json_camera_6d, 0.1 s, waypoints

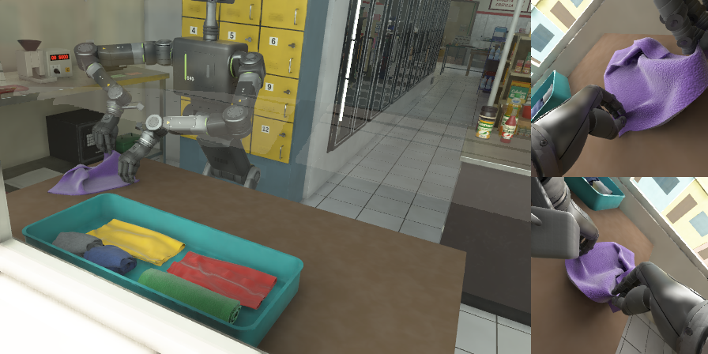R -607 -104 1653, -9 94 34, -26 30 -92, 0, tips 14 37 125, 22 51 126, 4 49 125, -12 47 122, -28 49 109. L -504 5 1579, -11 93 36, 70 -18 69, 1, tips 17 -43 121, 21 -59 125, 4 -58 124, -13 -55 121, -28 -57 109. Base. Camera 1463, 9 -92 -38
{"right": {"position": [-0.607, -0.104, 1.653], "rotation": [0.960, 0.176, -0.218, -0.264, 0.304, -0.915], "gripper": 0.000, "thumb": [0.014, 0.037, 0.125], "index": [0.022, 0.051, 0.126], "middle": [0.004, 0.049, 0.125], "ring": [-0.012, 0.047, 0.122], "little": [-0.028, 0.049, 0.109]}, "left": {"position": [-0.504, 0.005, 1.579], "rotation": [-0.706, -0.330, 0.627, 0.699, -0.182, 0.692], "gripper": 0.001, "thumb": [0.017, -0.043, 0.121], "index": [0.021, -0.059, 0.125], "middle": [0.004, -0.058, 0.124], "ring": [-0.013, -0.055, 0.121], "little": [-0.028, -0.057, 0.109]}, "base": [0.000, 0.000, 0.000]}

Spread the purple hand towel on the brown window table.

{"right": {"position": [-0.608, -0.104, 1.653], "rotation": [0.960, 0.176, -0.218, -0.264, 0.305, -0.915], "gripper": 0.000, "thumb": [0.020, 0.074, 0.105], "index": [0.019, 0.030, 0.116], "middle": [0.005, 0.039, 0.119], "ring": [-0.012, 0.047, 0.122], "little": [-0.028, 0.050, 0.109]}, "left": {"position": [-0.503, 0.008, 1.581], "rotation": [-0.706, -0.329, 0.627, 0.699, -0.188, 0.690], "gripper": 0.000, "thumb": [0.020, -0.069, 0.108], "index": [0.020, -0.041, 0.117], "middle": [0.004, -0.049, 0.121], "ring": [-0.013, -0.054, 0.121], "little": [-0.027, -0.056, 0.109]}, "base": [0.000, -0.001, 0.000]}
